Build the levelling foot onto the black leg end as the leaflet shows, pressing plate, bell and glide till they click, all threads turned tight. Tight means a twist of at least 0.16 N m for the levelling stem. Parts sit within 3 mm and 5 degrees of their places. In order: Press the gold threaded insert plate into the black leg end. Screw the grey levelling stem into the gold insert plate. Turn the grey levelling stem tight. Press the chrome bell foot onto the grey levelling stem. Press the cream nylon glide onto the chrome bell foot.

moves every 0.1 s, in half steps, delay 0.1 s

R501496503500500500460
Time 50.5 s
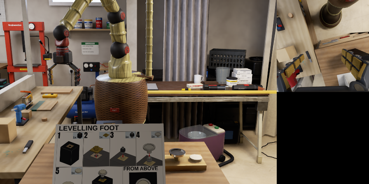C514 R399588633499600499599501484132e443454703

R504498502500500500460
R504498500500500500460
R508498497
R512498495
R527502483500498500460
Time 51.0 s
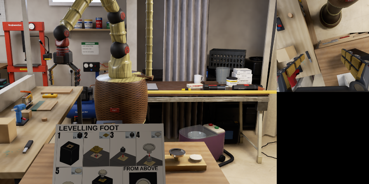C514 R399589633499600500599500484127e444454702

R548506469500498500460
R568510452500496500460
R584514440500496500460
R591516435500496500460
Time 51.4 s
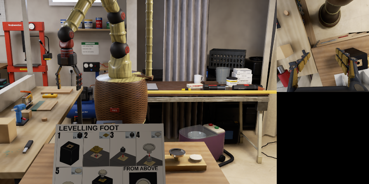C514 R408590626499600500599501486092e446455698

R593516436498496499467
R590514437498494499500
R589514438498494499500
R588514436
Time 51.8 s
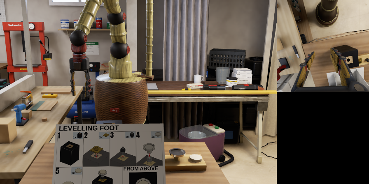C514 R427594612499600500599501489055e452458689

R588516436499496497500
R588516436499494497500
R589516434498494499500
R587516433498496499500
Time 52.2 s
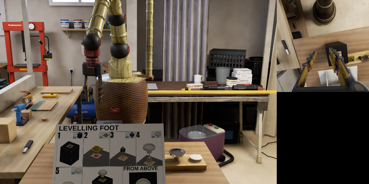C514 R448599596499600500600501493050e461465676

R586516435498496499500
R585518436499494497500
R585522436497494496500
R584526438496494498500
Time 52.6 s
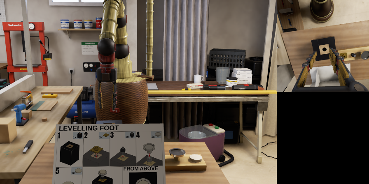C514 R465602583499600501600501496050e467471668

R583528437498494499500
R582534439
R579544440499496497500
R575554442
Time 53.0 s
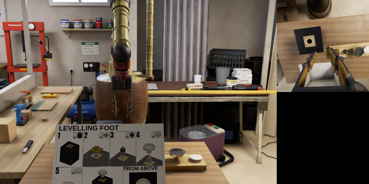C514 R483609569499600501600501499050e476482657

R568564448496496498500
R560576455496494498500
R552584462498494499500
R537586472498496499500
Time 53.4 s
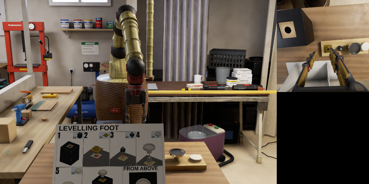C514 R500625556500600501600500503050e486503644

R524582484
R511562492496498498500
R501536498
R497514501
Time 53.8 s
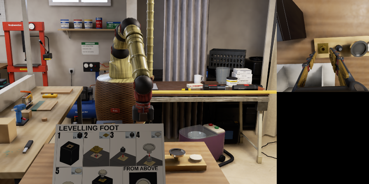C514 R505640552500600501600500505050e488513640

hold
hold
hold
hold
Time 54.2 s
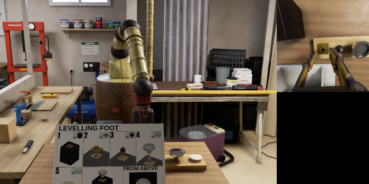C514 R505643552500600500600500505050e488515639

R496496503
R495492506
hold
hold
hold
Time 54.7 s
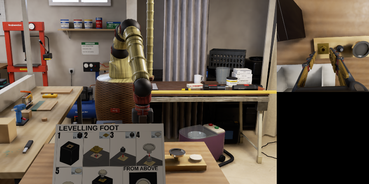C514 R505642552500600500600500505050e488514640

hold
hold
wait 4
R498506504
R500518504
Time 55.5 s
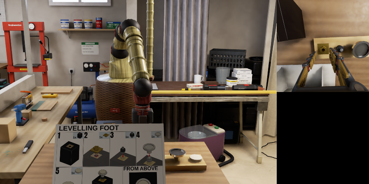C514 R505642552500600500600500505050e488514640

R501534507
R501542507
R499538506
R498524504
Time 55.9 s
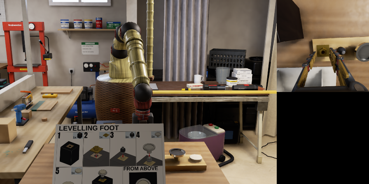C514 R505649553500600500600500505050e488519638

R499508502
R498500504
hold
R498496504500500500469
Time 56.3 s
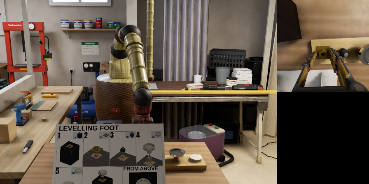C514 R505653553500600500600500505050e489521638

R498496504
hold
hold
hold
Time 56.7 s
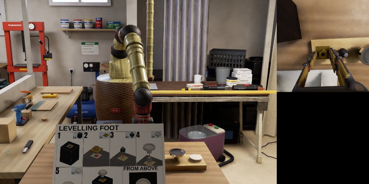C514 R505653553500600500600500505045e489521638

hold
hold
hold
hold
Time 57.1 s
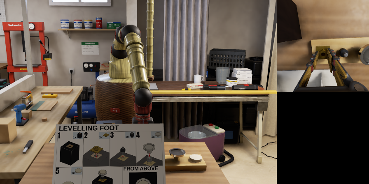C514 R505653553500600500600500505032e489521638

hold
hold
hold
hold
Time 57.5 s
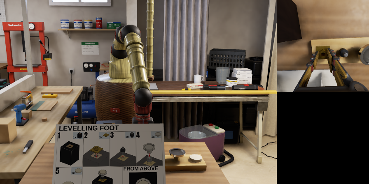C514 R505653553500600500600500505031e489521638

R498492504
R498486504
R499472502
R499446502
R496418503
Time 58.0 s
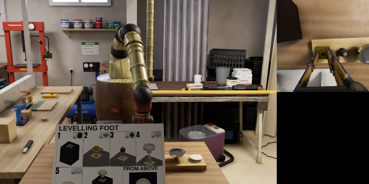C514 R505650553500600500600500505031e489520638

R489394508
R478386516500498500500
R465386524
R455392530
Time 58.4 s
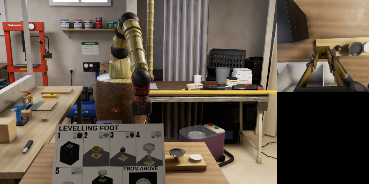C514 R501627556500600499600500506031e485501645

R444400538
R435412547502498501500
R423432557
R414450561503498499500
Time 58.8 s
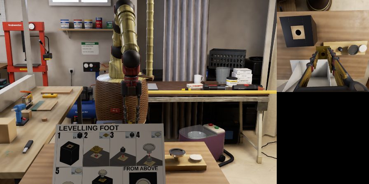C514 R488609565500600499600500507031e478484656

R407472566
R405490565502498501500
R415510559
R433520546
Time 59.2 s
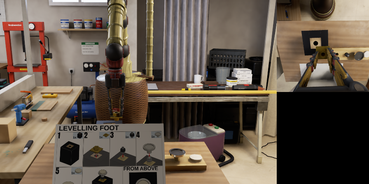C514 R471607576500600499600500508031e471477662

R460524529
R484518514
R496510507
R498500504
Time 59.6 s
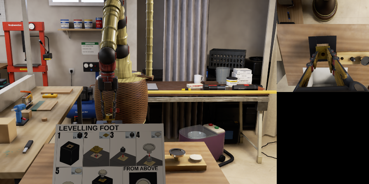C514 R464612581500600500600500508031e466476664

hold
hold
hold
hold
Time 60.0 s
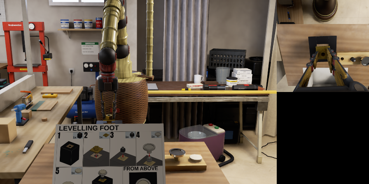C514 R464612581500600500600500508031e466476664

R499496502
hold
hold
hold
hold
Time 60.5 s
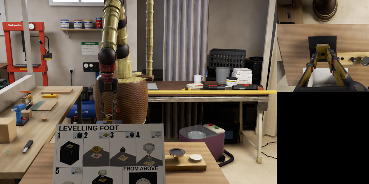C514 R464612581500600500600500508031e466477664

R498498504
R498502504
R498506504
R498506504
R498506504
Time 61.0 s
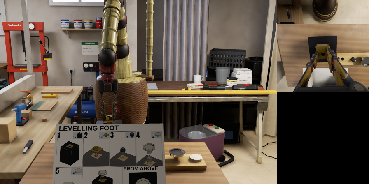C514 R464614581500600500600500508031e466477663

R497504505498502499500
R498504504
R498506504
R498506504
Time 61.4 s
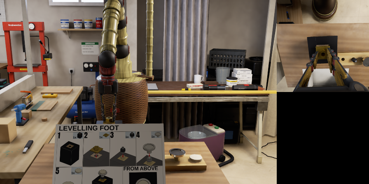C514 R464616582500600499600500507031e466478662

R498506504
R499506502
R498506504
R498506504
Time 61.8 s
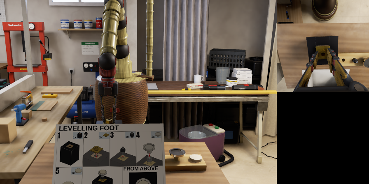C514 R464618582500600500600500507031e466479662

R498504504
hold
R499496502
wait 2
R499498502500498500500
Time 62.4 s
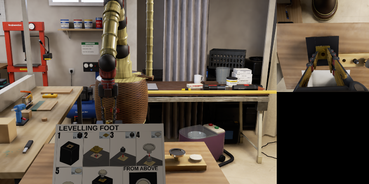C514 R464620582500600500600500507031e466480661

R498502504
R498504504
R498508504501502498500
R498514504
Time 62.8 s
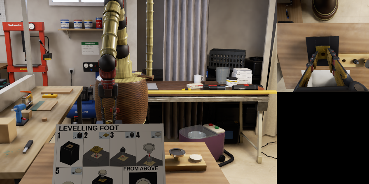C514 R464620582500600500600500508031e466481660

R498520504
R499522506
R499530506
R500536509
